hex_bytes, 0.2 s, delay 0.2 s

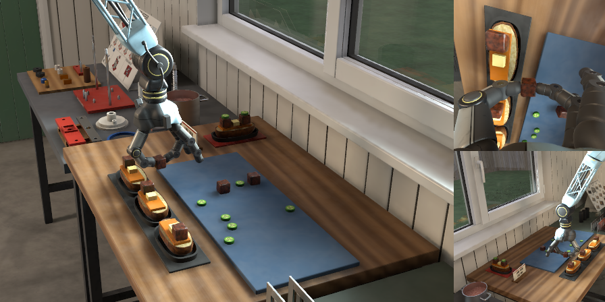R -171 726 1518, 3 100 2, 84 -3 54, 23, tips 0 -26 158, 30 103 172, 0 20 160, -30 101 174. Base. Camera 800, 0 42 91, 100 0 0

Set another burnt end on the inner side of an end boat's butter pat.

80970F81D7F27EC88FF2B800800800800800800800800800800800800800800800
